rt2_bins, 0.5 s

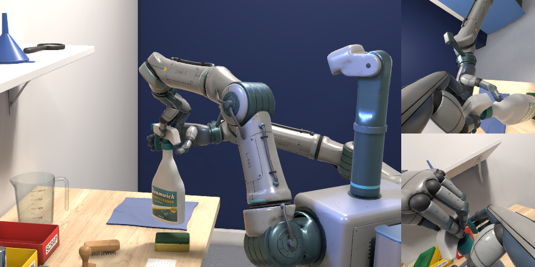R 640 175 1190, -32 89 -33, 92 37 12, 89, tips 15 -3 121, 21 102 119, 5 99 122, -12 95 120, -28 101 99. L 631 164 1228, 38 12 -92, -30 95 0, 18, tips 15 -23 122, 22 -56 121, 3 -56 121, -12 -56 119, -27 -54 107. Camera -936 949 1656, 85 -48 -24, -48 -87 2

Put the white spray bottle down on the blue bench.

0 129 124 130 128 128 128 12 128 126 128 128 127 128 128 129 128 128 132 128 128 127 128 128 128 128 128 128 128 247 128 128 128 128 128 128 128 128 128 128 128 128 128 128 128
